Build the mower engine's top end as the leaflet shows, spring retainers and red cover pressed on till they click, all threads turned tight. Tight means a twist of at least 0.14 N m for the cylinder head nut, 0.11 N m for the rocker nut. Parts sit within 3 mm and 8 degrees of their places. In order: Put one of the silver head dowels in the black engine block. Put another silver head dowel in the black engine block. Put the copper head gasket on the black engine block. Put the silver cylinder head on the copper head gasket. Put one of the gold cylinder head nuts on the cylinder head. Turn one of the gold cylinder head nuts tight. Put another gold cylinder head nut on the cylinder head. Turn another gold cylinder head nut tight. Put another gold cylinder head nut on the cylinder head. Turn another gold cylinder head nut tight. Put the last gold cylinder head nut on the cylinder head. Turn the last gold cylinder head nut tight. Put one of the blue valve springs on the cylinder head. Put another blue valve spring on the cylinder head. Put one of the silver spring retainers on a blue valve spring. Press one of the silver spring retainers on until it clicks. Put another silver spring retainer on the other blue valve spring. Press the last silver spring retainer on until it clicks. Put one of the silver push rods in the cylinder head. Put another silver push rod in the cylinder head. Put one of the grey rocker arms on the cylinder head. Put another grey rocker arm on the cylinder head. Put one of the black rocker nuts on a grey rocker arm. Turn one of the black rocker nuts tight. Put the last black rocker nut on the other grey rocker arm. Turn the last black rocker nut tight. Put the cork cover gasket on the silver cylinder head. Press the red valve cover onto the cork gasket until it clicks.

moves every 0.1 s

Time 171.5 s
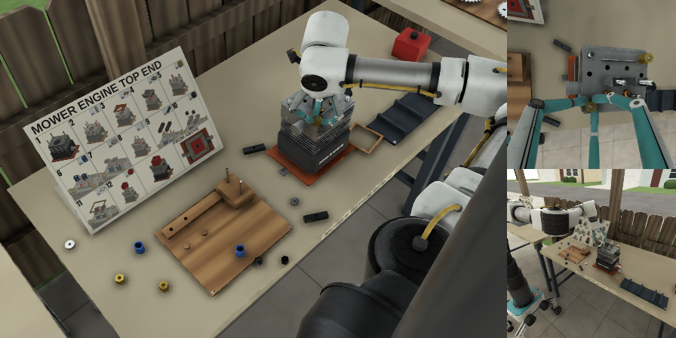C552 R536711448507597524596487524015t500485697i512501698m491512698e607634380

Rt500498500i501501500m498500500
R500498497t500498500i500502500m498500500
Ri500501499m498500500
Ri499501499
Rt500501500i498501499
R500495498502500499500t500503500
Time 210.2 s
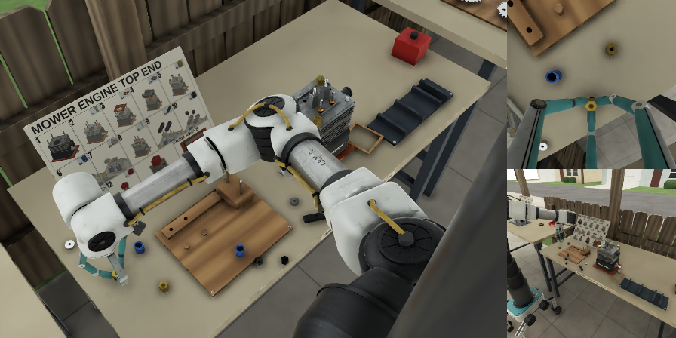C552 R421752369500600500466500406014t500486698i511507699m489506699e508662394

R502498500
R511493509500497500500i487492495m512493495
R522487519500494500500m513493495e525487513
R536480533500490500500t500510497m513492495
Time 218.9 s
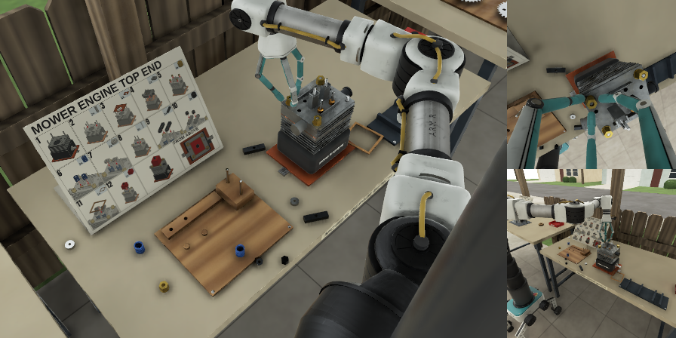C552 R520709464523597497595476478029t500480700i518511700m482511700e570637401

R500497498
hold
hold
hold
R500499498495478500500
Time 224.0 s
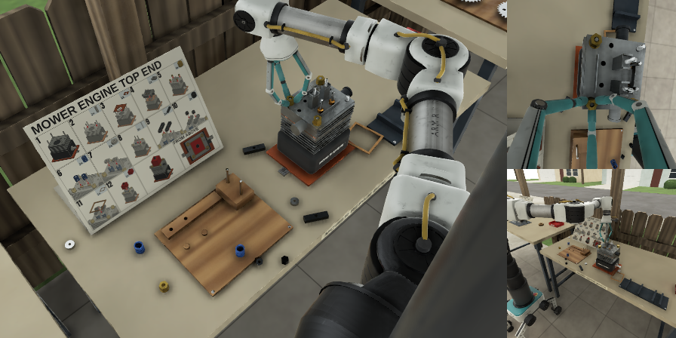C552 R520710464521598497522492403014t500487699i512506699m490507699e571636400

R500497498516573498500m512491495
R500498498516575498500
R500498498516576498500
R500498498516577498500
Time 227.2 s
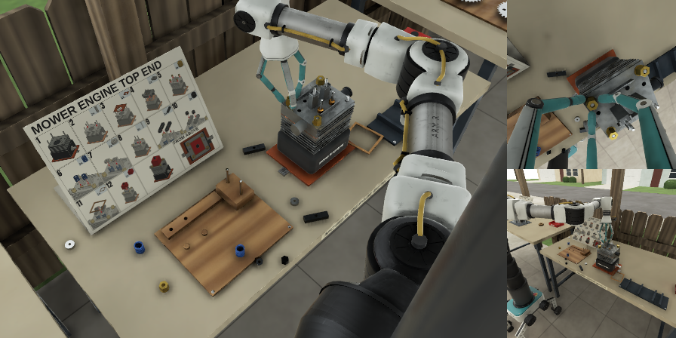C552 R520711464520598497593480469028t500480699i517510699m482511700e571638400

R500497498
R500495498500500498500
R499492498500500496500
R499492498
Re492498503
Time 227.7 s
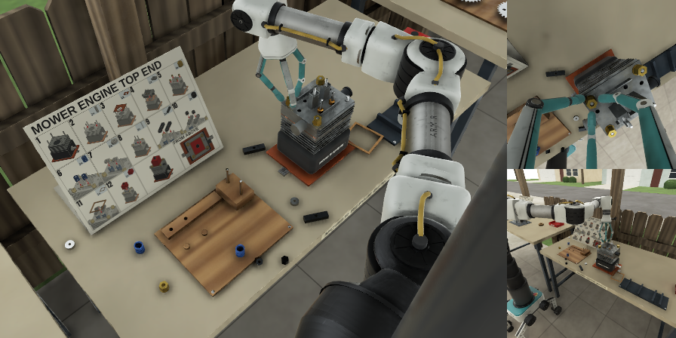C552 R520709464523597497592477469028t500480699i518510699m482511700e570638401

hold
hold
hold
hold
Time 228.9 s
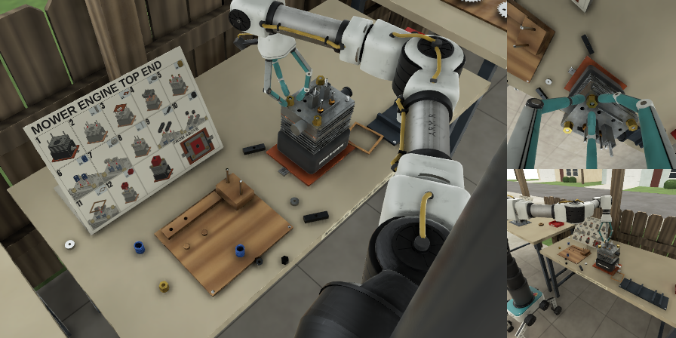C552 R520709464524597497556489582028t500480699i518510699m482511700e569637401

R500498499481425502500e497498500
R500499498482425502500
R500498498481425503500
R501499498481425503500
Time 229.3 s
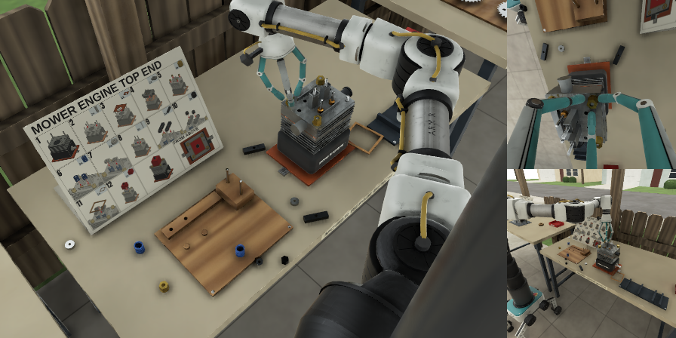C552 R520709464524597497479508597028t500480699i518510699m482511700e569636401

R500499499481425503500
R500499499482425502500e497500501
R500498498482424502500
R500498498482424502500
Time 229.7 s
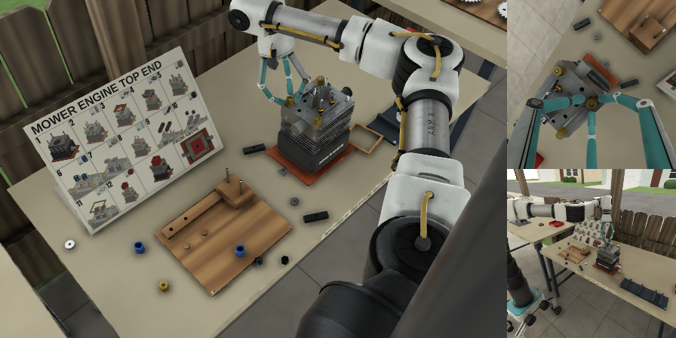C552 R520709464524597497416523549028t500480699i518510699m482511700e569636401

R500498498481425503500
R500498498481425503500e496498502
R500498498481425502500
R500498498482425502500
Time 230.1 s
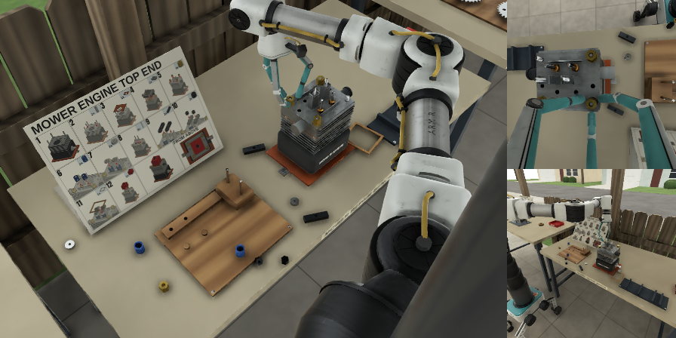C552 R520709464524597497407522469028t500480699i518510699m482511700e569635401

R500498498482425503500
R500499498482425503500
R500499499481424503500e497498501
R500499498481424502500
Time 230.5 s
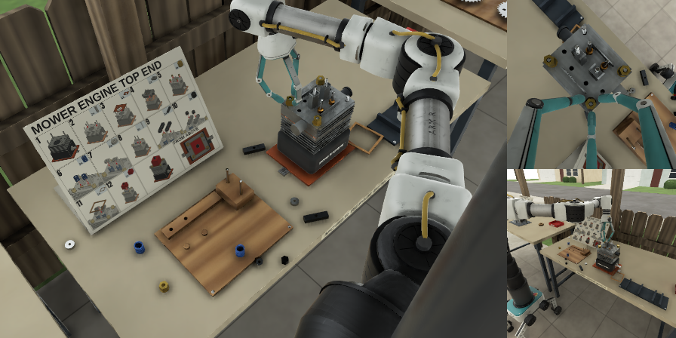C552 R520709464524597497459507409028t500480699i518510699m482511700e569636401

R500501498482424502500
R500504498483428503500t500502500i498499500m503498499
R501504498488447504500t500505500i496498500m505497499
R502502498493469505500m505497500
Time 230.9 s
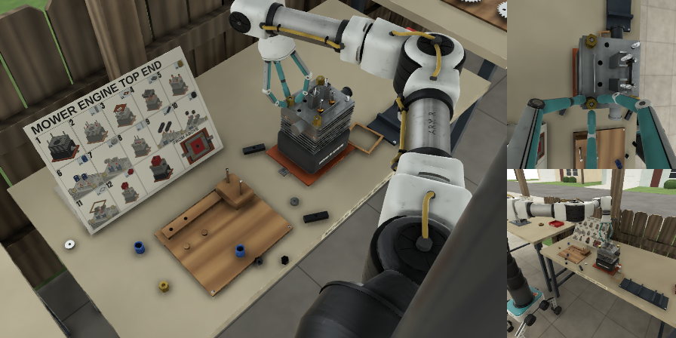C552 R520710464523597497528490404022t500483699i515509699m485509699e569635401

Rt500505500i496498500
Rt500505500i496498500m503498500
Rt500499500i496498500m503498500
Rt500504498i496497498m505497498
Rt500509497i490494496m510494496
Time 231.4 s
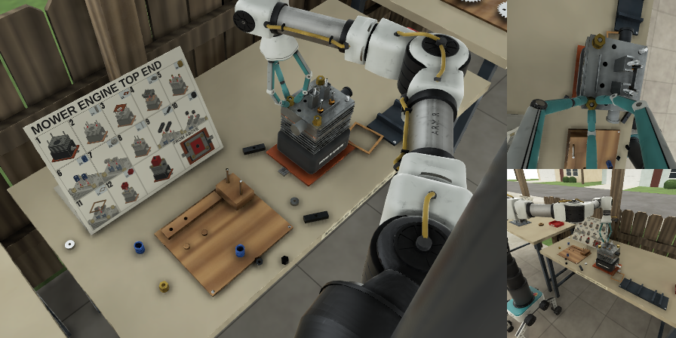C552 R520710464521598497534490407016t500485699i512507699m489507699e571635400

Rt500513496i485492494m514491494
R500498498501504500500i486492494
R500498498505522500500
R500498498510544499500
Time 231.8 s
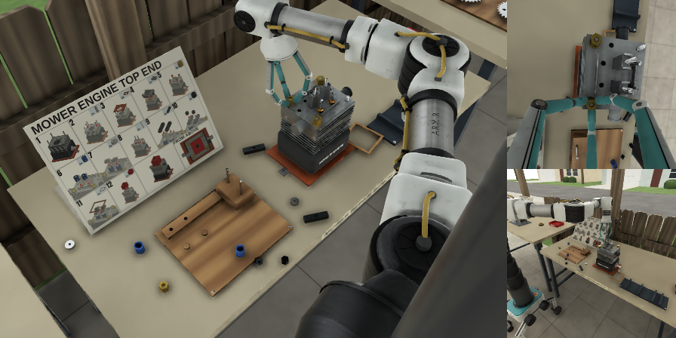C552 R520711464520598497524492403014t500486699i512506699m490507699e571635400

R500498498513562498500i486492494e497499501
R500498498515571498500
R500498498516574498500
R500498498516576498500t500510497i488495496m510493496
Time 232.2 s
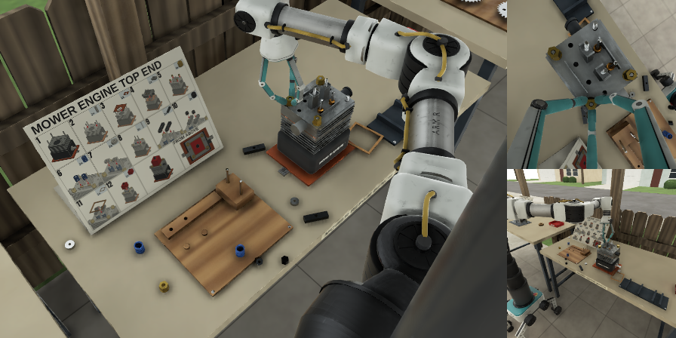C552 R520711464520598498453507412014t500486699i512505699m490507699e571635400

R501498498516576498500m509493496
R501498498516576498500t500508497i490497497m507494497e497501502
R500498498516576497500t500509497m508493497
R500498498516576497500i491497497m507493497
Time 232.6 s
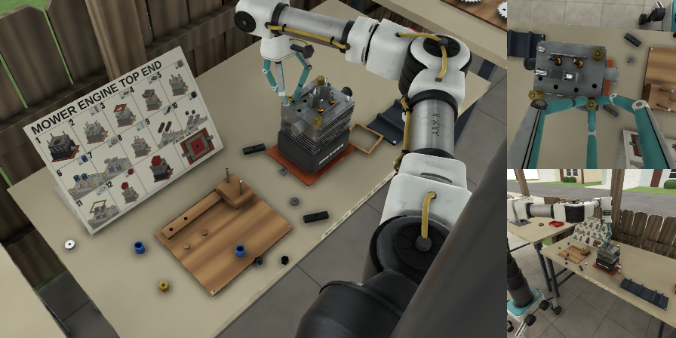C552 R520711464520598498405519476014t500486699i511506699m489507699e572636400

R500499498516576498500t500508497
R500499498516576498500
R500499498516576498500e497501501
R500499498516576498500
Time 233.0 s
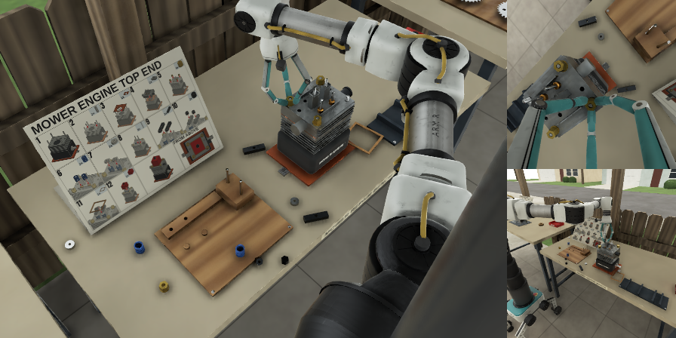C552 R520711464521598497419519555014t500486699i511507698m488507699e571636400

R500498498516576498500t500508497i493495497m510492495
R500498498516576498500
R500498498516576498500t500509497i492495497m512491495e499500500
R500499498516576498500
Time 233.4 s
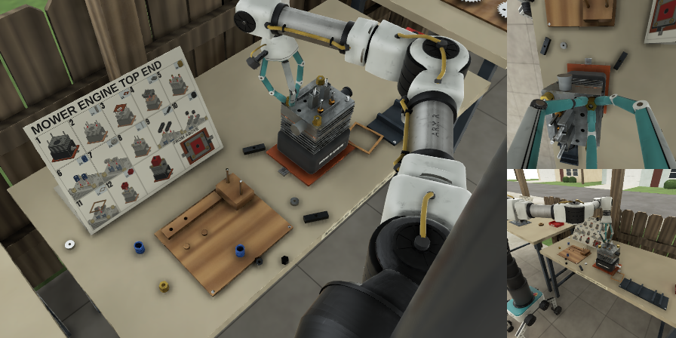C552 R520711464520598497485506599014t500487698i511507698m488507699e571637400

R500498498516576498500
R500499497516576498500t500507498i493495498m510491495
R500499498516576498500
R500499498516576497500e496501501
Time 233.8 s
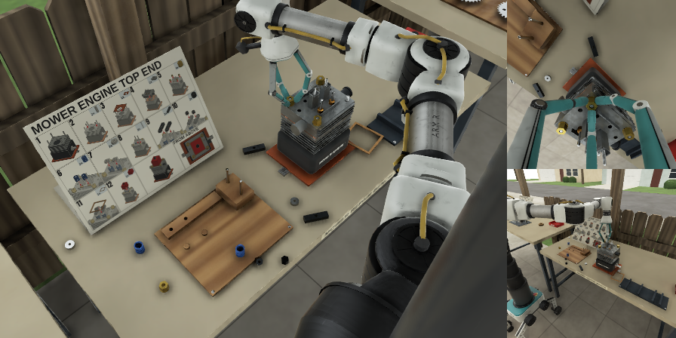C552 R520711464520598497561489578014t500487698i512507698m488507699e572637400

R500499498516576497500i491494497m511490495
R500499498516576498500t500508498i489494496m512490494
R500499498516576498500t500509497i487493495m514489493
R500499498515572498500t500507498i489494496m511491495e499501500
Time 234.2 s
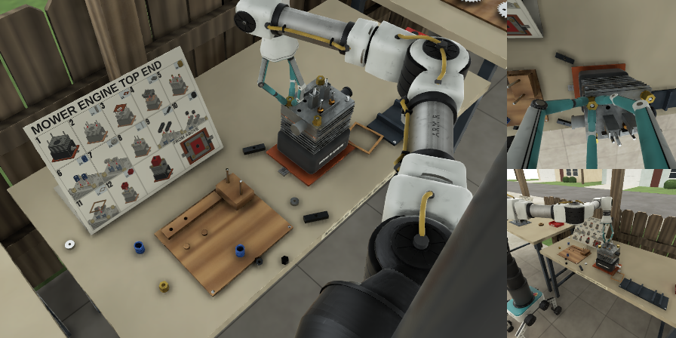C552 R520711464520598497598480507014t500488698i512507699m489507699e571637400

R500499498511553498500t500502500i496498499m503497499
R500498498507531499500t500499500i500501500m499500500
Rt500498500i501501499m498500500
Rt500498499i501501499m497501500
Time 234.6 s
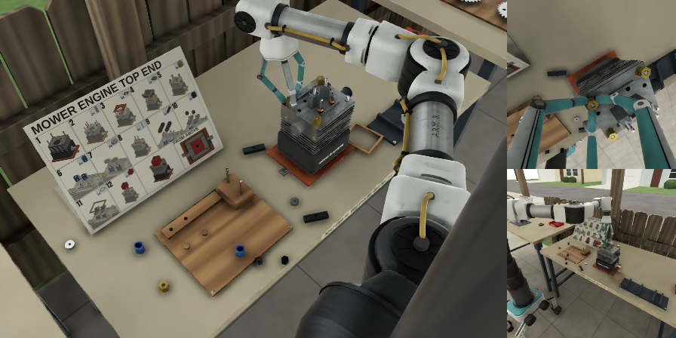C552 R520711464520598497594480471018t500485698i514507699m488508699e572637400

Rt500498500i501501500m497501500
Rt500497500i502502500m497502500
hold
R500498498500500499500t500497500m497501500
R500495498500500498500t500498501i501501501
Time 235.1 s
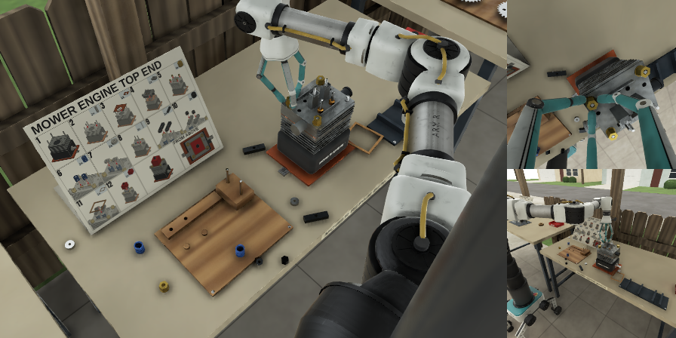C552 R520711464520598498593480470024t500482698i516509699m484510699e572637400

R499493498500500496500t500498501
R499493499t500498501i501501500
Ri501500500
hold
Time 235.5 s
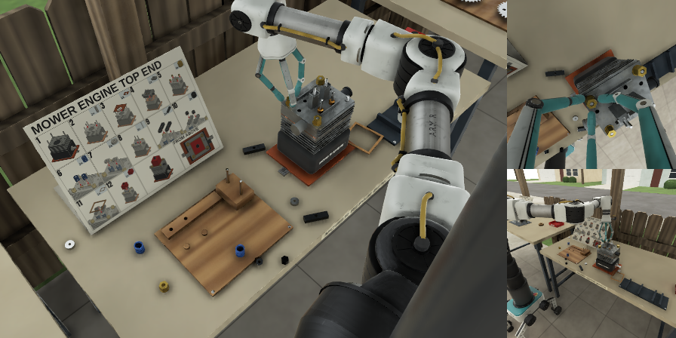C552 R520709464524597497593477470028t500480699i518510699m483510699e570637401

R500497498
hold
hold
R500499498494478500500
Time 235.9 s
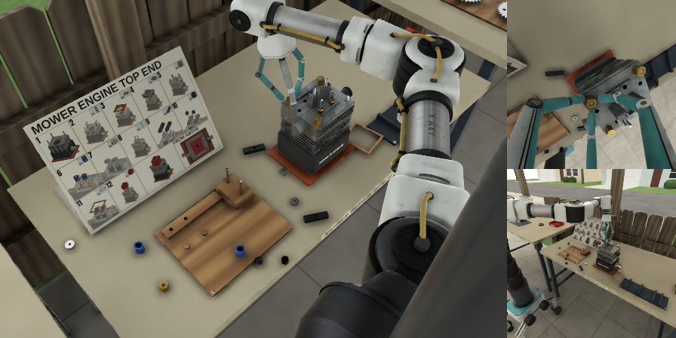C552 R520709464524597497593477471028t500479699i518510699m483510699e570636401

R500499498488455501500
R500499498484436502500
R500498498482429502500e498497500
R500498498482426503500
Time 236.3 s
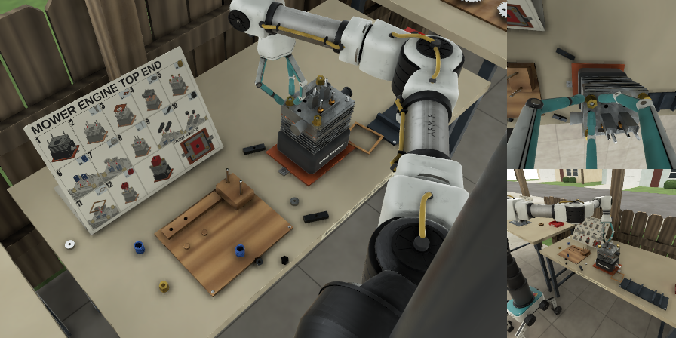C552 R520709464524597497591478535028t500479699i518510699m482510699e569637401

R500498498482425503500
R500499498481424503500
R501499498481424502500
R501498499481424502500
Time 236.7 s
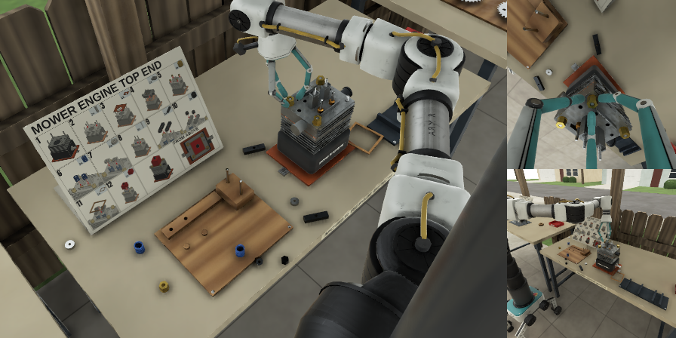C552 R520709464524597497536494593028t500479699i518510699m482510699e569636401

R500498499481424502500e496498501
R500498498481424503500
R500498498481424503500
R500498498481424503500
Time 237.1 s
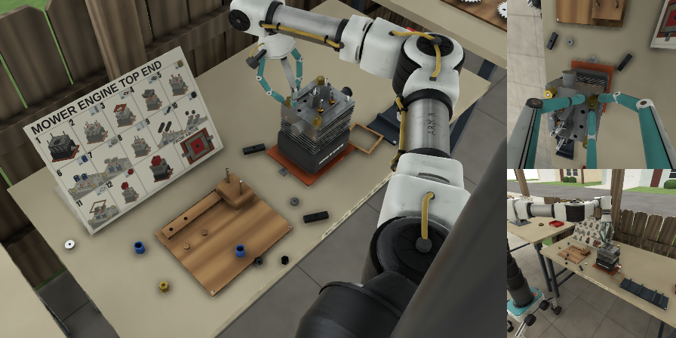C552 R520709464524597497458514590028t500479699i518510699m482510699e569636401

R500498498482424503500
R500499498482424502500
R500499498482424502500e498497501
R500499498481425502500
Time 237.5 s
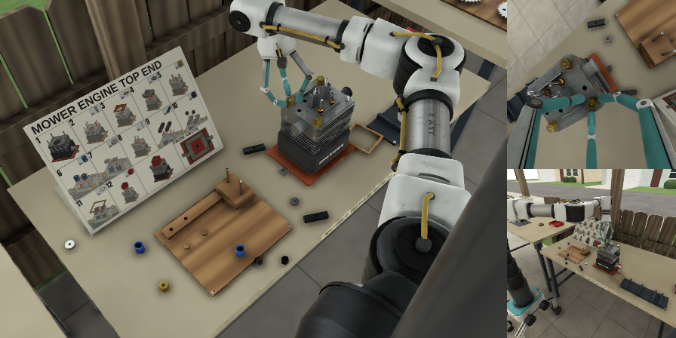C552 R520709464524597497407524527028t500479699i518510699m482510699e569636401

R500498499481425502500
R500498498481425502500
R500498498481424503500
R500498498481424503500
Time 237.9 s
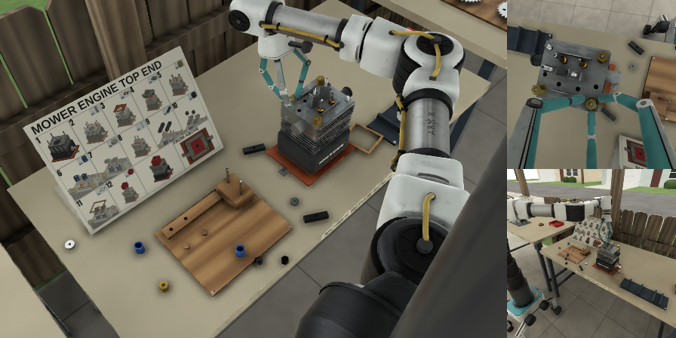C552 R520709464524597497417519447028t500479699i518510699m482510699e569635401

R500498498481424503500e497500501
R500499498481424502500
R500499498482424502500
R500502498482424503500
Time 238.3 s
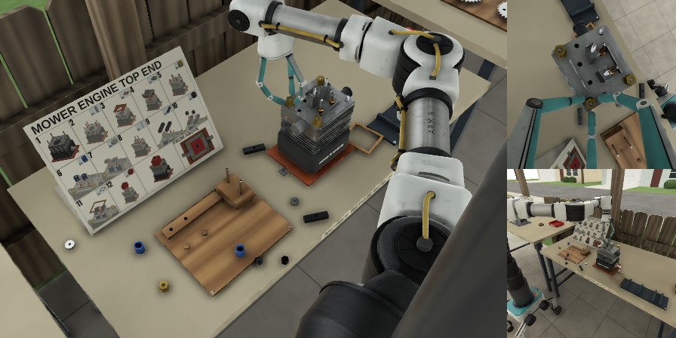C552 R520709464524597497482501402028t500479699i518510699m482510699e569635401

R500504498483428503500t500502500i498499500m501499500e499499501
R501504498488446504500t500504500i496498500m503498500
R501502498493468505500t500504500i496498500
Rt500504500i496498500m503498500
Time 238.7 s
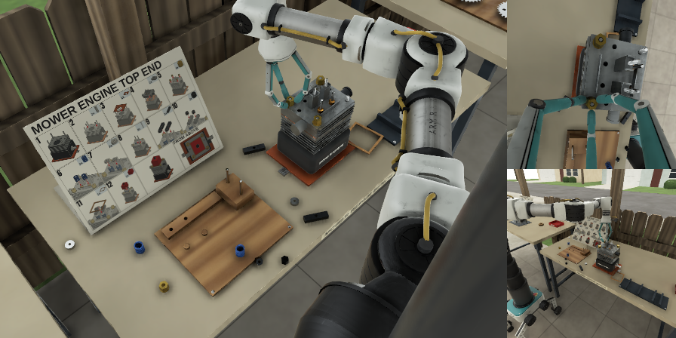C552 R520711464522598497537489408021t500483699i515508699m485508699e570635401

Rt500504500i496498500m503498500
R501498499500499501500t500504500i496498500m503498500
Rt500499500i499500500m503498500
R500498498t500503499i496497498m502499499
Rt500508497i490494496m508496497
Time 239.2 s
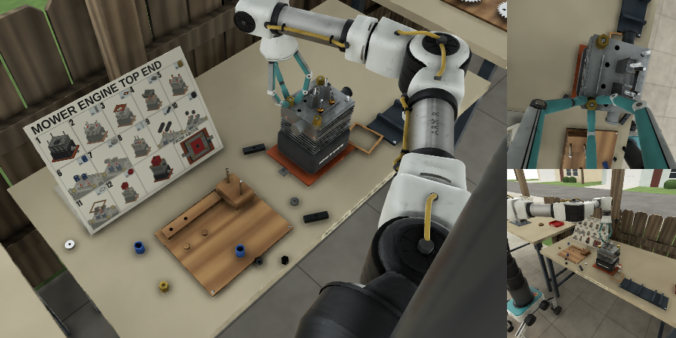C552 R520711464521598497539489409017t500484699i513508700m488507699e571635400

R500499498501504500500t500510497i488493495m510495496
R500498498505523499500t500508497
R500498498510546499500
R500498498514565498500m508494497
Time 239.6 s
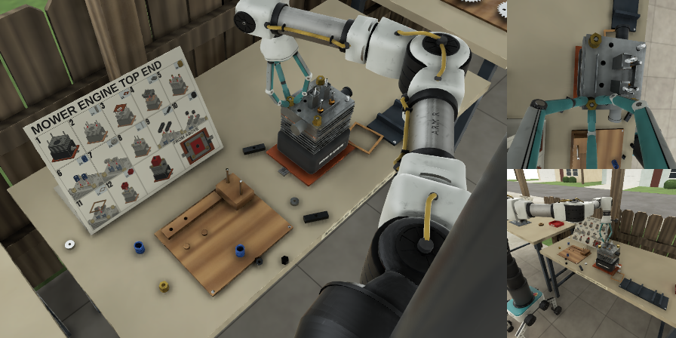C552 R520711464521598497521493403014t500486699i512507699m489507698e571635400

R500498498516574498500i488495496
R500498498516577498500e496501502
R500498498516578498500
R500498498516579498500
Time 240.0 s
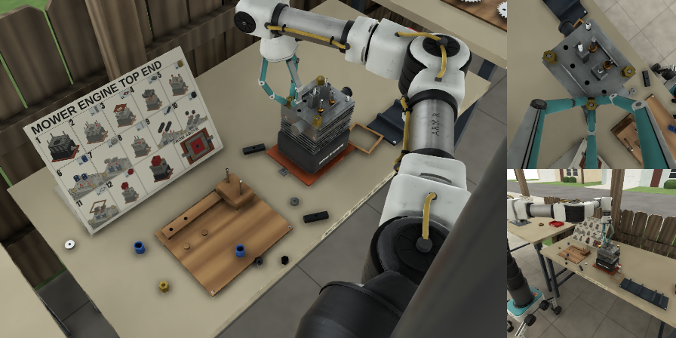C552 R520711464520598497445509417014t500486699i512506699m489507698e571635400

R500499498517579498500
R501499498517579497500e496501502
R501498498517579497500i489497497
R500498498516579498500
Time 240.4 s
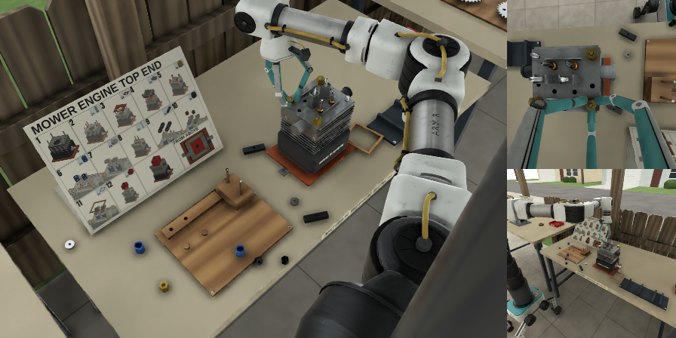C552 R520711464521598498403520488014t500486699i511506699m489507699e571636400

R500499498516579498500
R500499498516579498500t500509498i490496497m509492496
R500499498517579497500t500508498i491496497m509493496e498500500
R500499498517579497500
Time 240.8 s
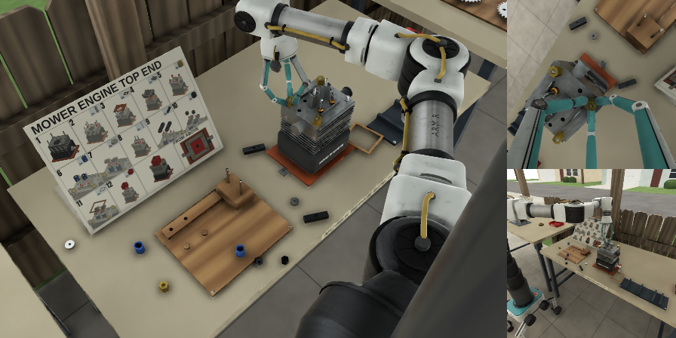C552 R520711464520598497428517567014t500486699i510507699m488507699e571636400

R500499498517579497500m510493496
R501499498517579498500i491495497m511492495
R501499498516575498500
R501499498512555499500
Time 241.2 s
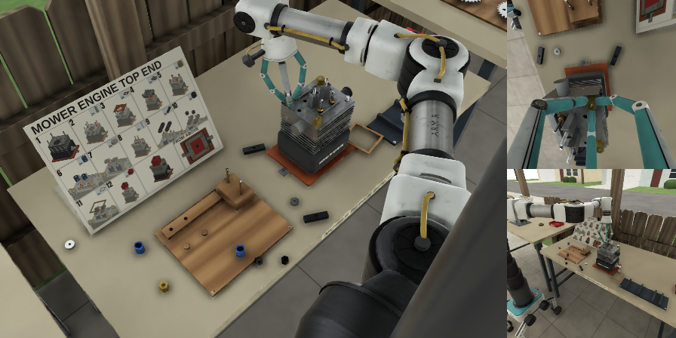C552 R520711464521598497503502600014t500487699i510507699m488507699e571636400

R501498498507532499500t500508497i489494496m512491494
Rt500509497i488493496m514490494
Rt500510497i486492495m515489493
hold
